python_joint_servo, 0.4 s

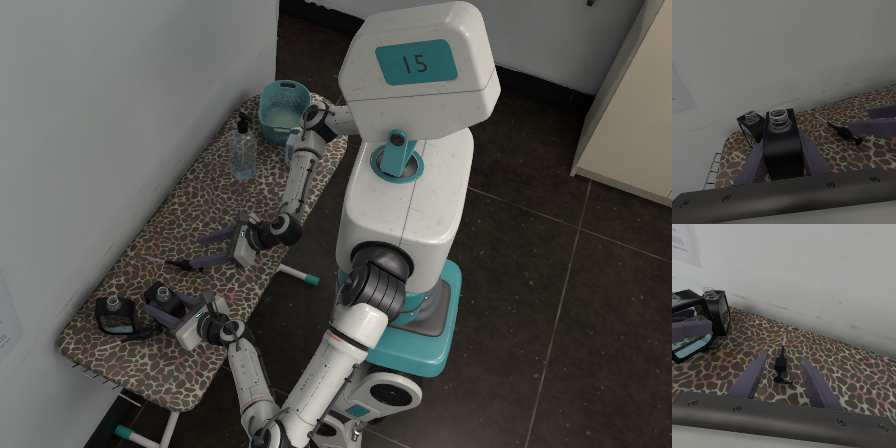R joints 53 21 -102 106 -7 -80 -82, 493 -19 779, 81 10 -57, 12 -99 0, 60. L joints 25 54 -69 112 -29 -35 -95, 519 158 802, 85 -34 -41, -37 -93 0, 45. Torso joints 362. Base. Camera 48 920 2207, 8 -62 -78, -96 -25 10
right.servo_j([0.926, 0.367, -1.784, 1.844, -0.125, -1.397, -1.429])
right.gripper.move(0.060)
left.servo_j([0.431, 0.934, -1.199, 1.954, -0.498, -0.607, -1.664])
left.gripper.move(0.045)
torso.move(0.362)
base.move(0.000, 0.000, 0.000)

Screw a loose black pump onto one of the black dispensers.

left.servo_j([0.431, 0.935, -1.199, 1.955, -0.498, -0.607, -1.664])
left.gripper.move(0.039)
